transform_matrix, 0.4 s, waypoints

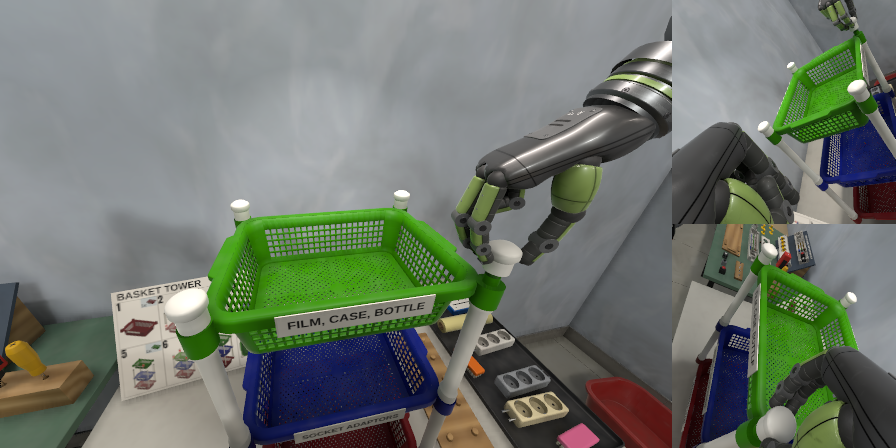R 293 -205 596, 0 -1 -100, 34 94 -1, 24, tips 15 25 124, 24 64 125, 6 65 125, -10 43 56, -22 42 51. L 297 333 636, 15 -27 -95, -49 82 -30, 0, tips 21 -44 80, 18 -47 124, 6 -44 74, -10 -40 66, -22 -39 59. Base. Head -6 26. Camera 113 -9 724, 89 -9 -44, -10 -99 0
right matrix: -0.941 0.338 0.000 0.293 0.338 0.941 -0.006 -0.205 -0.002 -0.006 -1.000 0.596; gripper: 0.024; thumb: 0.015 0.025 0.124; index: 0.024 0.064 0.125; middle: 0.006 0.065 0.125; ring: -0.010 0.043 0.056; little: -0.022 0.042 0.051
left matrix: -0.861 -0.487 0.146 0.297 -0.509 0.818 -0.267 0.333 0.011 -0.304 -0.953 0.636; gripper: 0.000; thumb: 0.021 -0.044 0.080; index: 0.018 -0.047 0.124; middle: 0.006 -0.044 0.074; ring: -0.010 -0.040 0.066; little: -0.022 -0.039 0.059
base: 0.000 0.000 0.000
head: -0.105 0.455

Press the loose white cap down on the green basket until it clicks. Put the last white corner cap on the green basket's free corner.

right matrix: -0.941 0.339 0.000 0.293 0.339 0.941 -0.013 -0.204 -0.004 -0.013 -1.000 0.581; gripper: 0.011; thumb: 0.017 0.044 0.119; index: 0.022 0.057 0.123; middle: 0.006 0.055 0.121; ring: -0.010 0.043 0.055; little: -0.021 0.041 0.052
left matrix: -0.861 -0.488 0.146 0.297 -0.509 0.818 -0.267 0.334 0.010 -0.304 -0.953 0.636; thumb: 0.022 -0.045 0.081; little: -0.022 -0.038 0.060
